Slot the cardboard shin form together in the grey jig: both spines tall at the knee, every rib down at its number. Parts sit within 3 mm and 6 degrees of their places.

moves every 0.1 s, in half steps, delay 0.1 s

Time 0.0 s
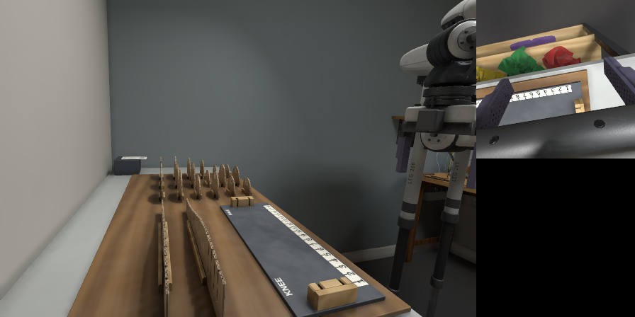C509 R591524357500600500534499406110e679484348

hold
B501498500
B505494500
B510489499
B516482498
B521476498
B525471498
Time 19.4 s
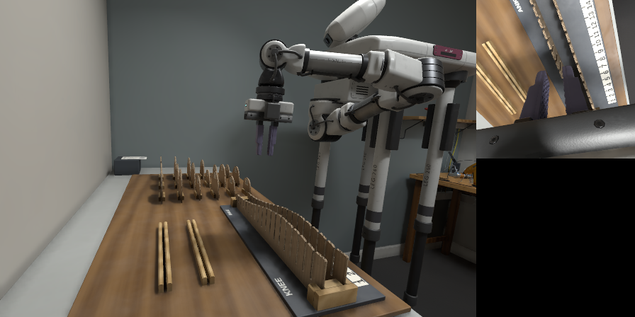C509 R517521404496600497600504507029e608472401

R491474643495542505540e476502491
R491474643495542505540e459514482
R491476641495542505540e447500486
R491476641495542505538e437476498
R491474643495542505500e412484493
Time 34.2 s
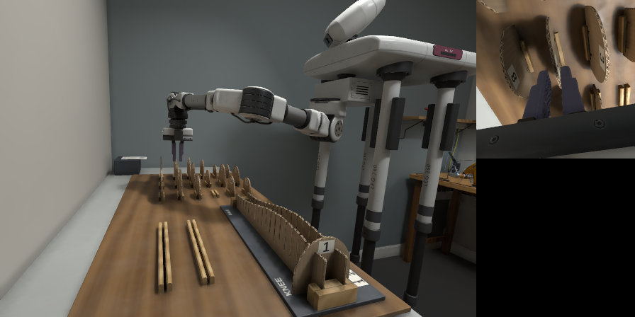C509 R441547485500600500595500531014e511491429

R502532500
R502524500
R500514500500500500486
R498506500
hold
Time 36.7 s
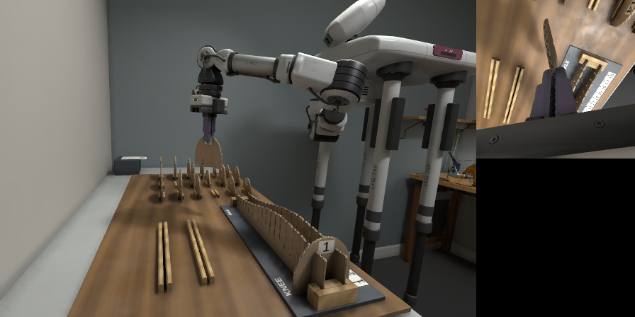C509 R482519423500600500554500584003e567478397

R583508378500450498500
R583508378500450500500
R582508376500452500500
R580508376500454498500
R581508378500454498500
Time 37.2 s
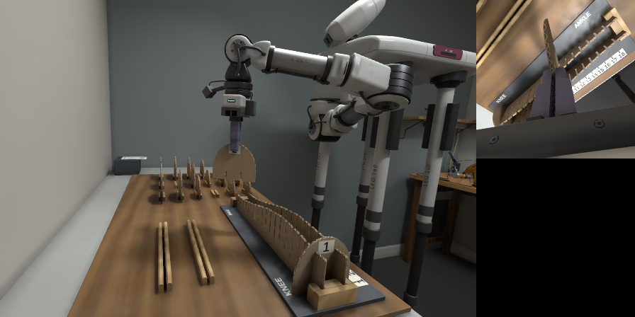C509 R503521392500600501515499599003e591480395

R581508378498456498500
R583508378498460500500
R583508378500462500500
R581508380500466500500
R578510385498472498500
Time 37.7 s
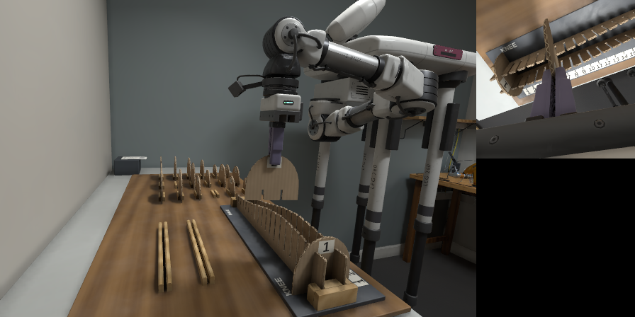C509 R523523362500600501480499598003e604482396

R567514399498480498500
R554518417498486500500
R536520444
R521520466
R508514487
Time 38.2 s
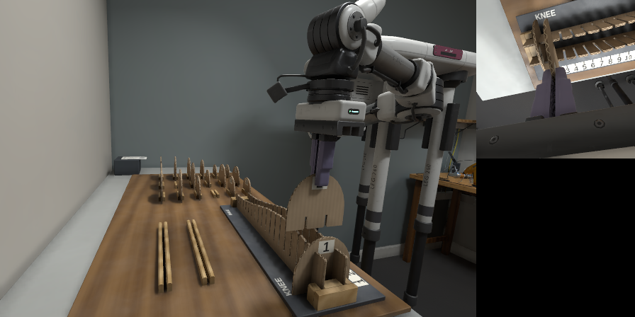C509 R535527344500600500469500595003e607485396

hold
hold
hold
R498508500
R498516502502498500500
R500522502
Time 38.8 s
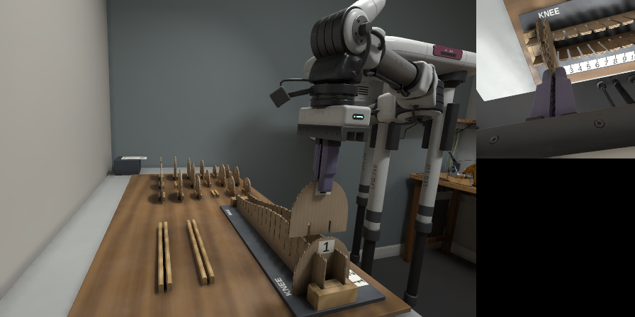C509 R536529343500600500469500595003e607486396

R500522500
R500526500
R498530500
R500542500
R500552500
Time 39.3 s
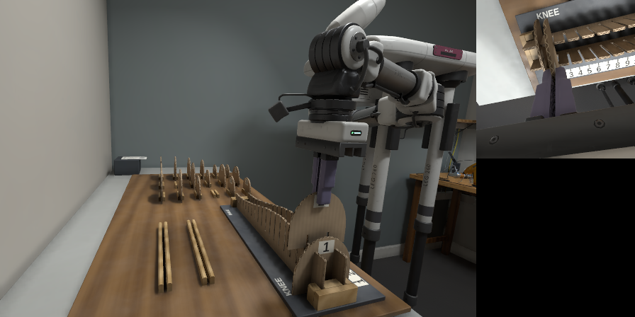C509 R536535343500600500468500595003e608489396

R500558500
R498556500
R498552500
R498544502
R500534502
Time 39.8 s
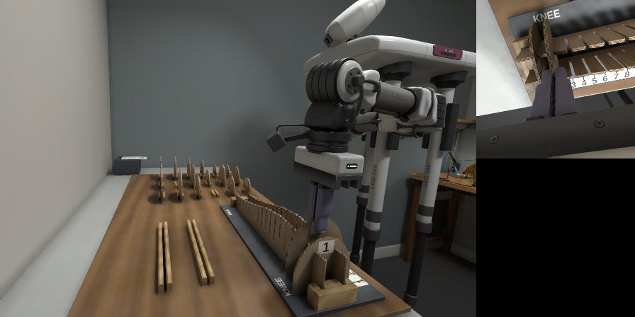C509 R536547343500600501468499595003e609494395

R500526500
R500516500
hold
hold
R498506500
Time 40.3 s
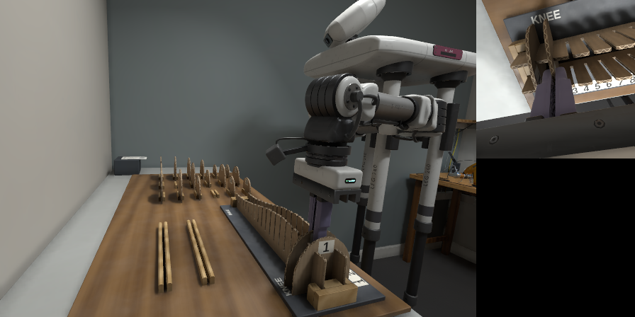C509 R536550343500600500468500595003e609496395

R498502500500500498511
hold
hold
hold
R500500500
hold
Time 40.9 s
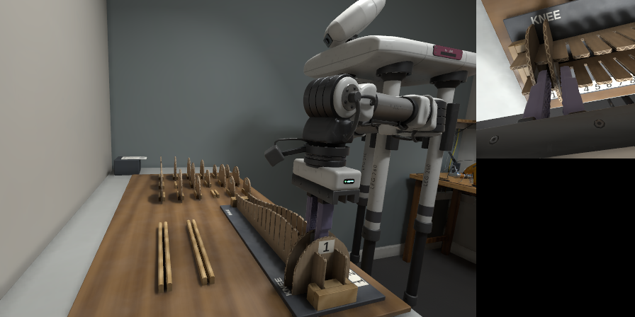C509 R535550343501600500469500595014e609496395

R500494500
R500472500
R498442502
R497410507500502500500e492464503
R492396515500504500500
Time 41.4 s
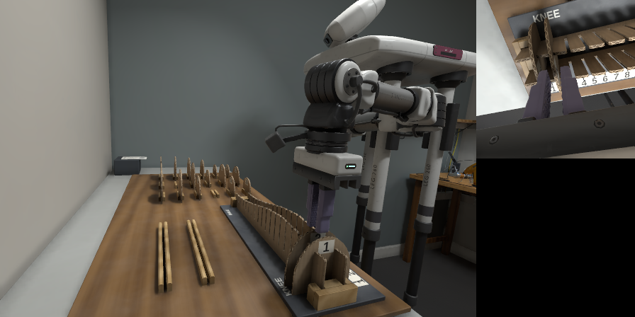C509 R535540344501600500469500595014e608491395

R478416540502508500500
R464452568502514500500
R446486597500522500500
R437502615500528500500
R430510626500534502500
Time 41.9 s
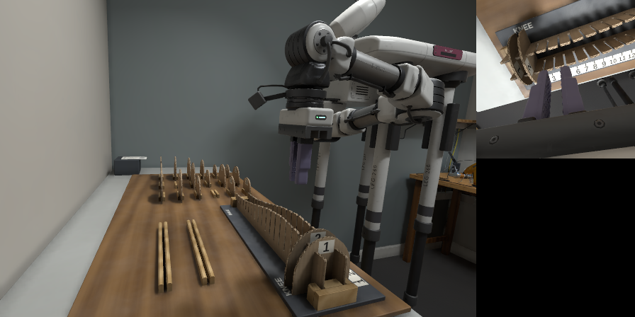C509 R525529362501600500483500599014e607485396

R431512628502538502500
R429512630502542502500
R429510630502544500500
R431510628500546500500
R430510626500548500500
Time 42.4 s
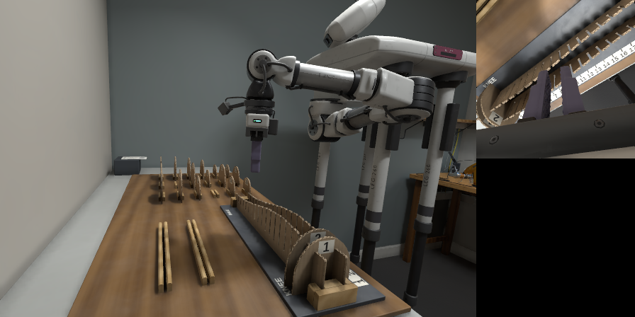C509 R508531394501600500519500598014e597485394

R431512628502550500500
R429512628502550500500
R431510628502550502500
R430510626500550502500
R430510626500550502500
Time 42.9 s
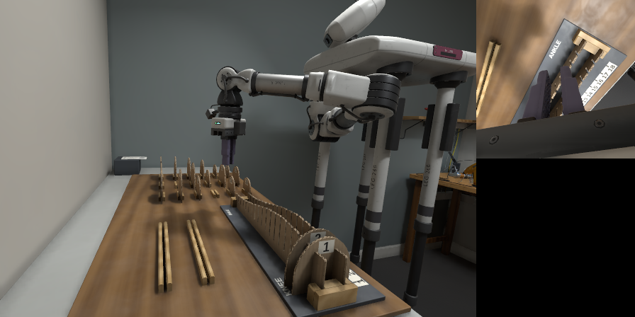C509 R490534426500600500558500581014e574485394

R430510626500548500500
R430510626502546500500
R430510626502544500500
R431512628500542502500
R430512626500538502500
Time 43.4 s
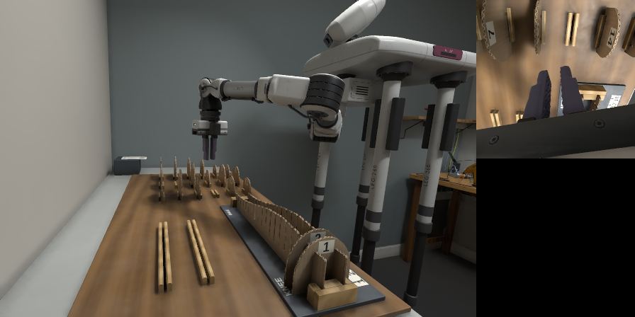C509 R473537457501600500585499552014e544485403

R432512624500534502500
R433512619500528500500e394514573
R443516604500522500500
R454518584500514502500
R470522555
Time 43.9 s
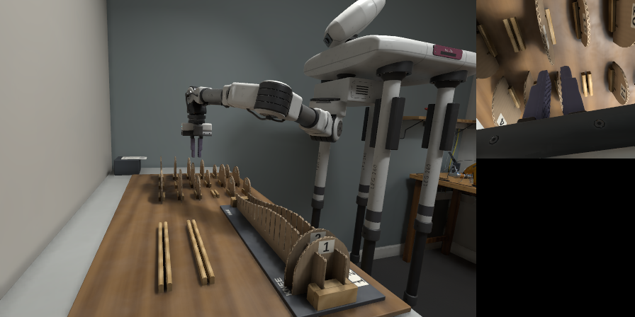C509 R458540485501600500595499532014e519488420

R481520533
R490514514
hold
hold
hold
hold
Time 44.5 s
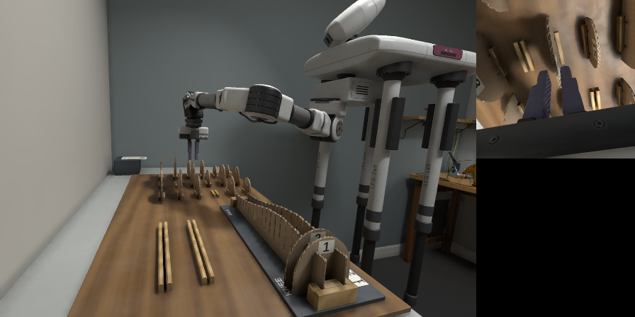C509 R455543489500600500595500531014e516489423

R502514500
R502530498
R502538498
R500534500
R500524500
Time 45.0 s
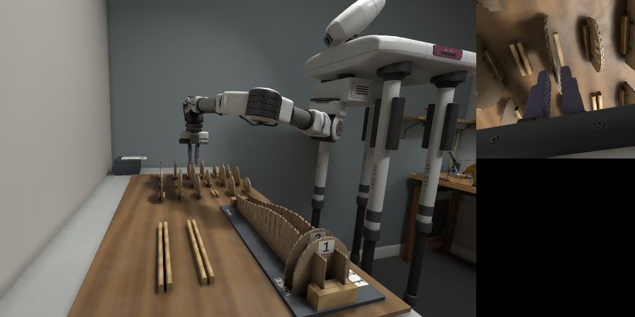C509 R455549489500600500595500531014e516492422

R500514500500500500486
R500506500
hold
hold
R500496500
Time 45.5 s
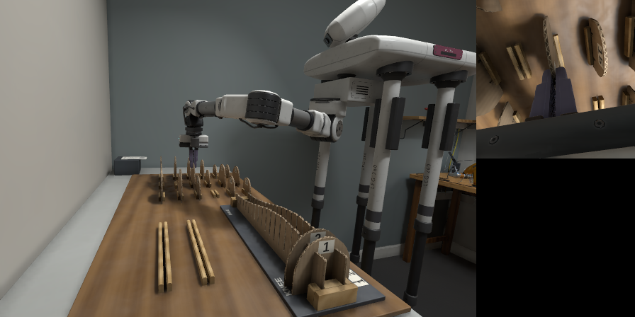C509 R456551489500600500595500531003e516493422

R500474500
R500444500
R503410495
R506392487500498500500
R517404465500494498500
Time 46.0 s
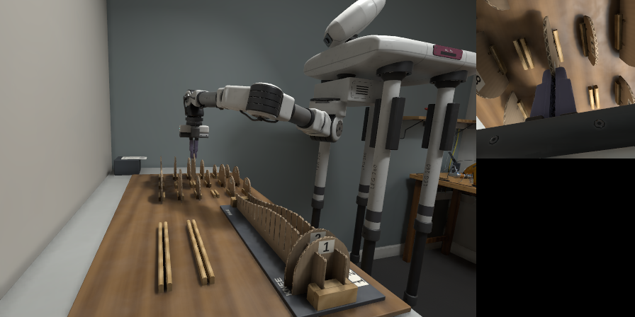C509 R456536488500600500595500532003e518485423

R530432443500488498500
R548466414500480500500
R560486392500474500500
R568494378500466500500
R570496376500462498500
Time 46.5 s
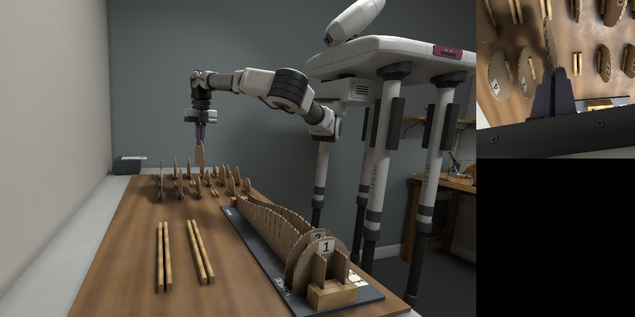C509 R468526466499600500588500548003e536480408

R570496376500458498500
R570498376500456498500
R568496376500454498500
R568496376500452498500e616510466
R568496376500450500500
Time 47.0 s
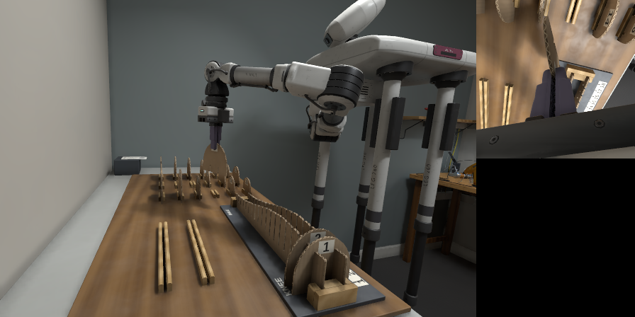C509 R485525435500600500563500578003e565481396

R570498376500448500500
R570496376500448498500
R568496376500450498500
R568496376498452498500
R568496374498452500500
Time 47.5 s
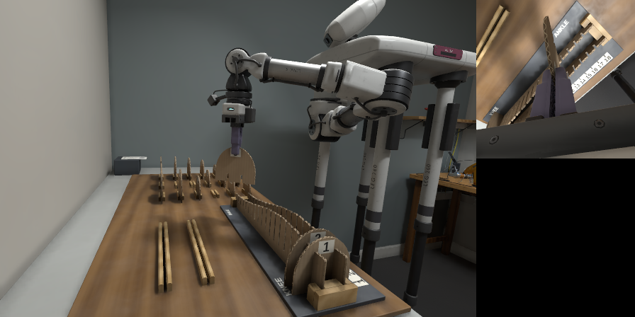C509 R503524405500600501524499597003e591482394

R570496374498452500500
R570496374500454498500
R570496376500458498500
R568496376500462500500
R566498379498466500500
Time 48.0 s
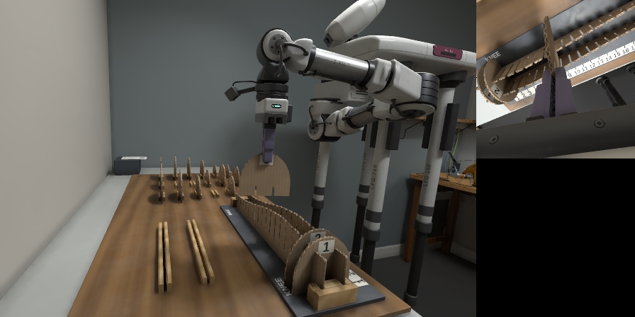C509 R520523373500600501486499599003e605483396

R563500383498472498500
R556504400498480498500
R546510418498486500500
R530516445
R517518467
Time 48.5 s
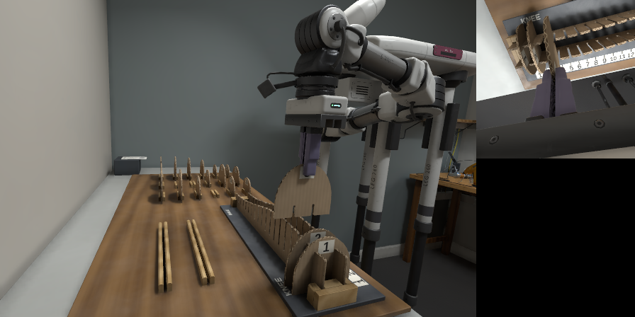C509 R533525350500600501469500595003e608484397

R506512487
R501504496
hold
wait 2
R500510502
R500518502498498498500
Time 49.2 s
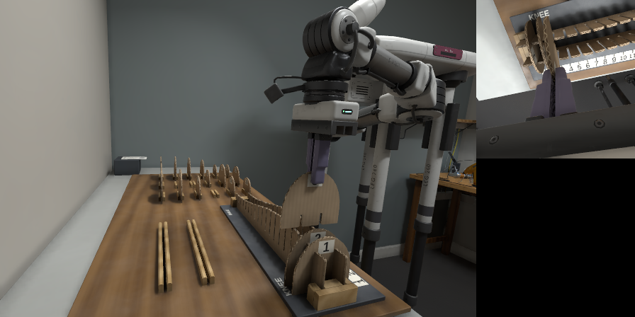C509 R534526348500600500469500595003e608485397

R500524502
R500524500
R500526500
R500532500
R500542500
